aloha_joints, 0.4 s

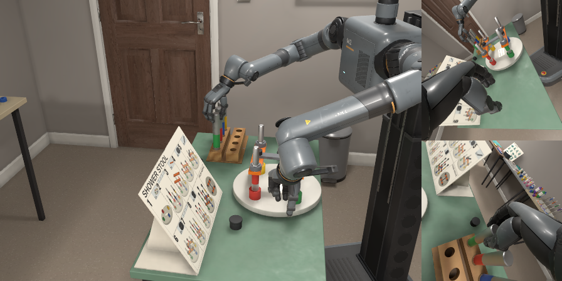R joints 13 63 -28 116 47 -55 23, 559 -273 187, 0 -1 -100, 94 35 0, 24, tips 17 26 124, 25 67 125, 6 66 125, -13 40 67. L joints 79 93 -99 92 145 -65 -96, 480 401 232, 0 0 -100, -1 100 0, 49, tips 17 -14 124, 26 -79 125, 6 -80 124, -13 -41 67. Torso joints 713. Base. Camera 800 1314 916, -12 -88 -46, -99 15 -3
[1.380, 1.624, -1.719, 1.610, 2.526, -1.136, -1.672, 0.51, 0.017, -0.014, 0.124, 0.026, -0.079, 0.125, 0.006, -0.080, 0.124, -0.013, -0.041, 0.067, 0.227, 1.108, -0.489, 2.020, 0.819, -0.953, 0.405, 0.25, 0.017, 0.026, 0.124, 0.025, 0.067, 0.125, 0.006, 0.066, 0.125, -0.013, 0.040, 0.067, 0.713, 0.000, 0.000, 0.000]

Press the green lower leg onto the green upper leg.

[1.380, 1.625, -1.719, 1.610, 2.526, -1.136, -1.673, 0.51, 0.017, -0.014, 0.123, 0.026, -0.079, 0.125, 0.006, -0.080, 0.124, -0.013, -0.040, 0.066, 0.230, 1.117, -0.480, 2.031, 0.830, -0.964, 0.407, 0.05, 0.020, 0.056, 0.112, 0.024, 0.050, 0.119, 0.006, 0.052, 0.118, -0.013, 0.040, 0.062, 0.713, 0.000, 0.000, 0.000]
